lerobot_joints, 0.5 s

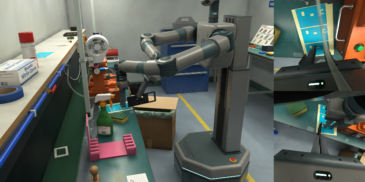R joints 87 -11 -101 85 60 -86 90, 602 198 85, 48 -4 -88, 15 -98 13, 5. L joints 76 24 -86 75 78 -85 62, 703 149 13, 0 0 -100, 20 -98 0, 31. Torso joints 630. Base. Camera 780 1654 632, -11 -94 -33, -99 13 -3
{"right_j1.pos": 87.5, "right_j2.pos": -11.2, "right_j3.pos": -101.4, "right_j4.pos": 85.5, "right_j5.pos": 60.1, "right_j6.pos": -85.9, "right_j7.pos": 90.5, "right_grip.pos": 4, "left_j1.pos": 76.4, "left_j2.pos": 24.4, "left_j3.pos": -86.4, "left_j4.pos": 75.0, "left_j5.pos": 78.2, "left_j6.pos": -84.7, "left_j7.pos": 62.1, "left_grip.pos": 24, "t1.pos": 630.4, "forward.pos": 0.0, "left.pos": 0.0, "turn_left.pos": 0.0}

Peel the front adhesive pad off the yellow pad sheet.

{"right_j1.pos": 85.9, "right_j2.pos": -12.2, "right_j3.pos": -102.2, "right_j4.pos": 83.7, "right_j5.pos": 58.6, "right_j6.pos": -85.1, "right_j7.pos": 91.2, "right_grip.pos": 0, "left_j1.pos": 76.0, "left_j2.pos": 24.1, "left_j3.pos": -86.7, "left_j4.pos": 74.3, "left_j5.pos": 78.1, "left_j6.pos": -84.5, "left_j7.pos": 61.9, "left_grip.pos": 25, "t1.pos": 630.0, "forward.pos": -0.1, "left.pos": -0.1, "turn_left.pos": 0.0}
